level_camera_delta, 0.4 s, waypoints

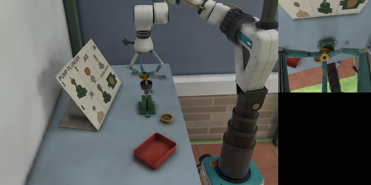R 7 623 1063, 0 100 0, 72 0 70, 23, tips 0 -18 167, 15 9 167, -16 9 167. Camera 1625, -1 55 84, 100 3 0

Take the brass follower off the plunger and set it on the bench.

R440512415500500499485t500504498i494496497m506497497
